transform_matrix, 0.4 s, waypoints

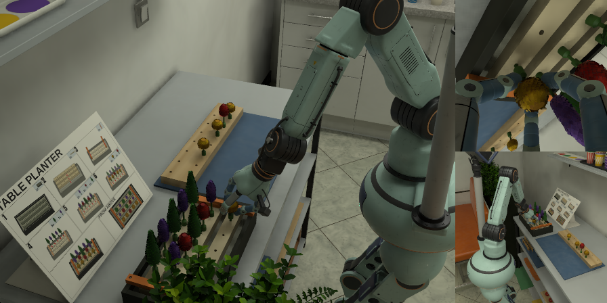R 402 316 114, 51 5 -86, 85 15 51, 27, tips 0 -21 145, 19 11 146, -19 12 146. Base. Camera 80 1215 981, 28 -76 -59, -94 -34 0
matrix: -0.155 0.848 0.507 0.402 0.987 0.149 0.052 0.316 -0.032 0.509 -0.860 0.114; gripper: 0.027; thumb: 0.000 -0.021 0.145; index: 0.019 0.011 0.146; middle: -0.019 0.012 0.146
base: 0.000 0.000 0.000

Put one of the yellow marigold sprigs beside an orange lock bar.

matrix: -0.155 0.848 0.507 0.402 0.987 0.149 0.052 0.316 -0.031 0.509 -0.860 0.104; gripper: 0.030; thumb: 0.000 -0.023 0.145; index: 0.021 0.013 0.146; middle: -0.021 0.013 0.146
